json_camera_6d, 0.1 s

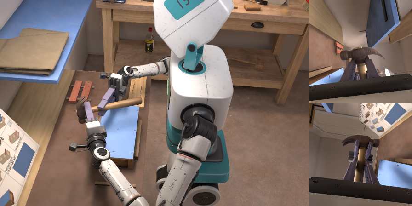R -211 27 1347, -31 62 -72, -7 74 67, 25. L -268 22 1350, -31 -66 69, 5 -73 -68, 31. Base. Camera 1974, 6 -75 -66
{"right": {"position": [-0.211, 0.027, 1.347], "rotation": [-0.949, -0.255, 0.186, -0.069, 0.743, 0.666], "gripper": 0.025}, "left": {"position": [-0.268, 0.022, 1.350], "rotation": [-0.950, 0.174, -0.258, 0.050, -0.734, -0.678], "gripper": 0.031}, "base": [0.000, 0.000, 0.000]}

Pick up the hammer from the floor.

{"right": {"position": [-0.210, 0.025, 1.345], "rotation": [-0.948, -0.261, 0.181, -0.080, 0.748, 0.659], "gripper": 0.041}, "left": {"position": [-0.269, 0.023, 1.350], "rotation": [-0.950, 0.170, -0.262, 0.053, -0.740, -0.671], "gripper": 0.000}, "base": [0.000, 0.000, 0.000]}
